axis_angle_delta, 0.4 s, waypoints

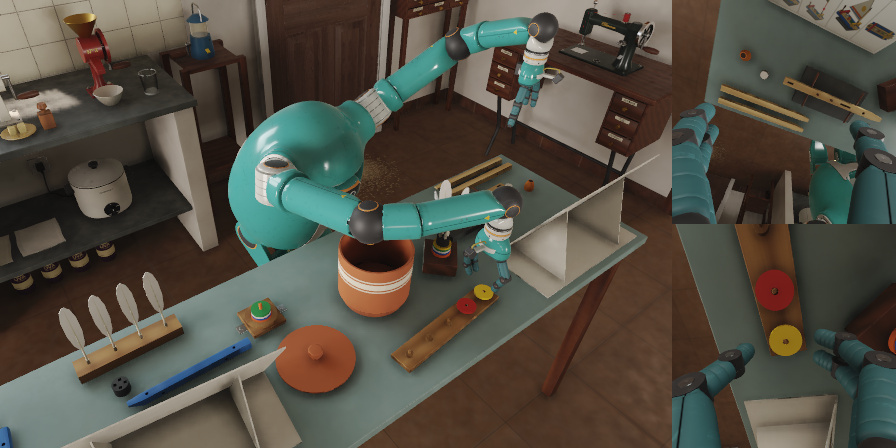R 625 -90 90, -1 0 -100, -93 37 1, 58, tips 0 -38 145, 12 37 146, -12 37 146. L 505 352 318, -1 0 -100, 0 -100 0, 126, tips 0 75 145, 12 -74 147, -12 -74 147. Base. Camera 837 -1033 1007, -44 63 -64, 82 58 0

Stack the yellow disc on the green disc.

right position: 0.7 1.4 -1.7; rotation: 0.05 -0.12 0.99 4.7; gripper: 5.8; thumb: 0.0 0.0 0.0; index: 0.0 0.0 0.0; middle: 0.0 0.0 0.0
left position: 0.0 0.0 -0.1; rotation: -0.84 0.41 0.37 0.1
base: 0.0 0.0 0.0
